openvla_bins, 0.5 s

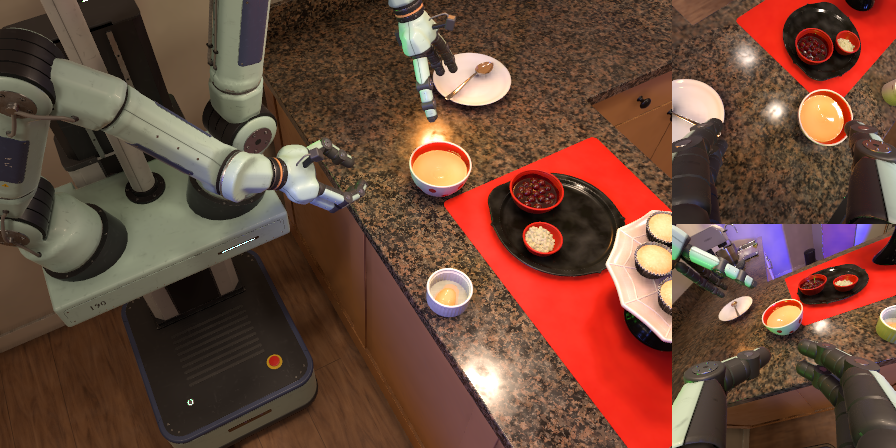R 28 -98 1266, 75 -4 66, 26 93 -25, 34, tips 0 -29 176, 15 27 178, -15 28 178. L 224 -297 1377, 41 71 57, -28 69 -66, 152, tips 0 92 177, 15 -90 178, -15 -90 178. Camera 2047, -4 -58 -81

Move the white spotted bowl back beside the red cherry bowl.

128 128 128 128 128 128 57 128 128 128 128 128 128 128 128 128 111 169 108 139 186 169 255 128 128 128 128 128 128 128 128 128
